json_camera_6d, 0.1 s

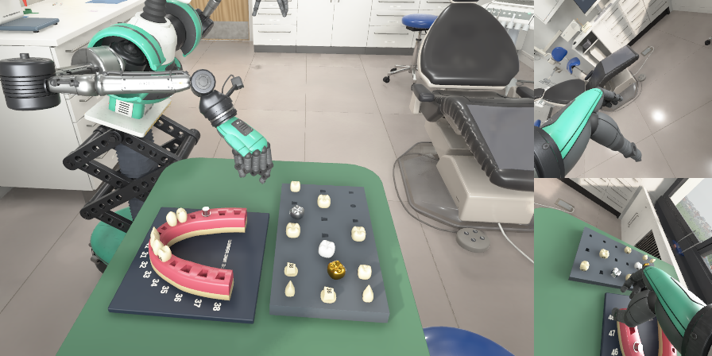R -32 -7 873, 0 84 54, 88 26 -40, 21, tips 15 21 125, 15 72 125, 7 43 74, -10 40 66, -21 39 59. L 9 -639 1531, 1 84 55, -99 -5 10, 96, tips 15 12 123, 21 -106 124, 4 -106 125, -13 -107 122, -28 -104 102. Base. Camera 584, -1 -84 -55
{"right": {"position": [-0.032, -0.007, 0.873], "rotation": [0.480, -0.475, 0.738, 0.877, 0.263, -0.401], "gripper": 0.021, "thumb": [0.015, 0.021, 0.125], "index": [0.015, 0.072, 0.125], "middle": [0.007, 0.043, 0.074], "ring": [-0.010, 0.040, 0.066], "little": [-0.021, 0.039, 0.059]}, "left": {"position": [0.009, -0.639, 1.531], "rotation": [-0.112, 0.544, -0.832, -0.994, -0.054, 0.098], "gripper": 0.096, "thumb": [0.015, 0.012, 0.123], "index": [0.021, -0.106, 0.124], "middle": [0.004, -0.106, 0.125], "ring": [-0.013, -0.107, 0.122], "little": [-0.028, -0.104, 0.102]}, "base": [0.000, 0.000, 0.000]}

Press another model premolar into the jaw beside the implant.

{"right": {"position": [0.014, -0.017, 0.901], "rotation": [0.320, -0.513, 0.797, 0.947, 0.175, -0.268], "gripper": 0.021, "thumb": [0.015, 0.021, 0.125], "index": [0.015, 0.071, 0.125], "middle": [0.007, 0.043, 0.074], "ring": [-0.010, 0.040, 0.065], "little": [-0.021, 0.039, 0.059]}, "left": {"position": [0.009, -0.639, 1.531], "rotation": [-0.112, 0.544, -0.832, -0.994, -0.055, 0.098], "gripper": 0.096, "thumb": [0.015, 0.012, 0.123], "index": [0.021, -0.106, 0.124], "middle": [0.004, -0.106, 0.125], "ring": [-0.013, -0.107, 0.122], "little": [-0.028, -0.104, 0.102]}, "base": [0.000, 0.000, 0.000]}
